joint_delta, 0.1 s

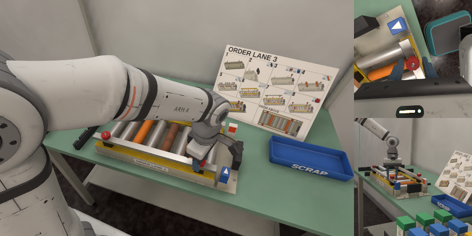R joints 29 4 121 0 55 75, 397 -190 104, 0 0 -100, -97 24 0, 42. Torso joints 387. Base. Camera 68 -235 616, 66 25 -71, 36 -93 1

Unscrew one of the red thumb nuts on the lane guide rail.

R500500499500501555500 B500500500
